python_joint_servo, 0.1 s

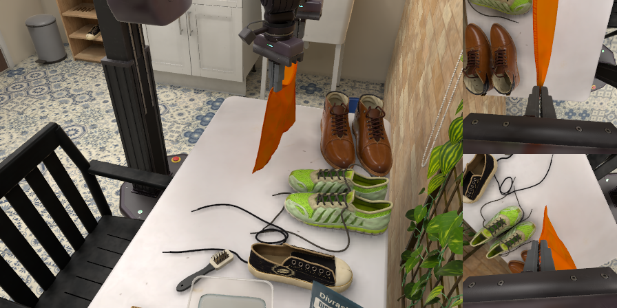R joints 134 43 -142 89 -72 30 66, 530 -347 324, 0 0 -100, -87 50 0, 2. L joints 120 -8 -121 68 -64 41 -102, 531 -80 322, 0 -6 -100, -100 0 0, 2. Torso joints 759. Camera 698 -1146 775, -26 73 -63, 95 32 -2
right.servo_j([2.339, 0.754, -2.484, 1.546, -1.249, 0.531, 1.154])
right.gripper.move(0.002)
left.servo_j([2.090, -0.146, -2.108, 1.178, -1.113, 0.718, -1.774])
left.gripper.move(0.002)
torso.move(0.759)

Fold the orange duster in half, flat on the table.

right.servo_j([2.320, 0.775, -2.465, 1.557, -1.254, 0.505, 1.155])
right.gripper.move(0.005)
left.servo_j([2.082, -0.146, -2.107, 1.191, -1.111, 0.701, -1.763])
left.gripper.move(0.000)
